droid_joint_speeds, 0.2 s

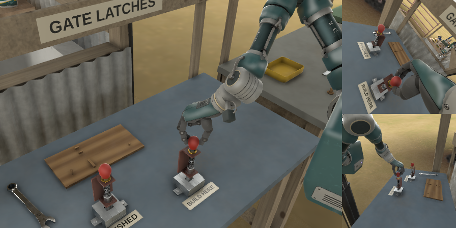R joints 131 21 -126 133 63 -52 104, 416 30 191, 0 1 -100, 95 31 0, 24, tips 15 25 124, 24 65 126, 6 63 125, -11 43 56, -22 42 51. Torso joints 722. Base. Camera 102 683 837, 41 -68 -61, -84 -55 5

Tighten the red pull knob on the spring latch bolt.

[-0.16, -0.61, 0.41, -0.32, 0.93, -1.34, 1.61, 0.90, 0.000, 0.000, 0.000, 0.000, 0.000, 0.000, 0.000, 0.000, 0.000, 0.000, 0.000, 0.000, 0.000, 0.000, 0.000, -0.006, 0.000, 0.000, 0.00]
